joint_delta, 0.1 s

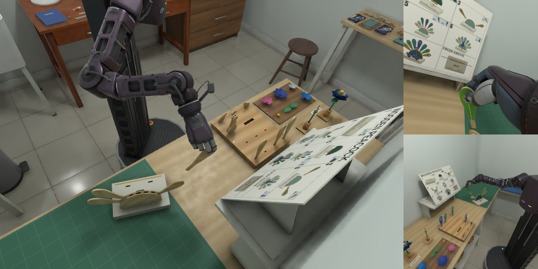R joints -25 57 38 109 27 -71 69, 385 -562 245, 34 -6 -94, 39 -90 20, 0, tips 13 35 103, 19 45 105, 5 44 105, -8 35 47, -18 35 43. Torso joints 791. Base. Camera 370 -958 791, -2 63 -78, 99 13 8

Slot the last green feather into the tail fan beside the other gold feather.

R445452542490456519466501t505537474i496479488m498479485r500500500l500500500 B500500500
